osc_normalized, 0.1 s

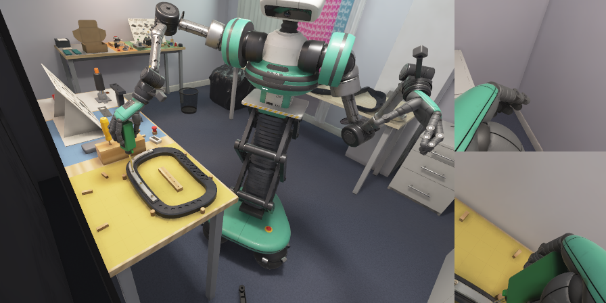R 538 -370 197, 3 -1 -100, 90 -43 3, 36, tips 3 29 125, 21 77 127, 4 83 128, -13 85 122, -28 86 109. L 395 408 398, 64 -49 -59, -61 -80 0, 96, tips 15 12 123, 21 -106 124, 4 -106 125, -13 -107 122, -28 -104 102. Base. Camera 1053 217 656, -76 -31 -56, -43 90 8

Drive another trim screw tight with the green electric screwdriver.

[0.000, 0.000, 0.000, 0.000, 0.000, 0.000, 0.56, 0.000, 0.000, 0.000, 0.000, 0.000, 0.000, 0.000, 0.000, 0.000, 0.000, 0.000, 0.000, 0.000, 0.000, 0.000, 0.000, 0.000, 0.000, 0.000, 0.000, 0.000, -1.00, 0.000, 0.000, 0.000, 0.000, 0.000, 0.000, 0.000, 0.000, 0.000, 0.000, 0.000, 0.000, 0.000, 0.000, 0.000, 0.000, 0.000, 0.000]
